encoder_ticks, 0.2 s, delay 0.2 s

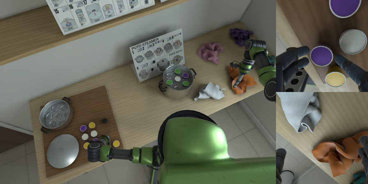R joints -4 59 21 3 -115 4, 694 -172 181, 7 0 -100, 100 0 7, 126, tips 0 -75 146, 12 74 147, -12 74 147. L joints 98 -4 97 35 -96 87, 82 578 51, -9 0 -100, 100 4 -9, 45, tips 0 32 146, 12 -30 146, -12 -31 147. Torso joints 733. Base. Camera 13 306 1131, 41 13 -90, 21 -98 -5
2003,2714,2283,2081,740,2096,126,0,-75,146,12,74,147,-12,74,147,3166,2007,3151,2449,954,3037,45,0,32,146,12,-30,146,-12,-31,147,733,0,0,2048

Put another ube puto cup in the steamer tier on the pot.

2003,2714,2283,2081,740,2096,126,0,-75,146,12,74,147,-12,74,147,3166,2008,3116,2447,983,3017,45,0,32,146,12,-30,146,-12,-30,147,733,0,0,2048
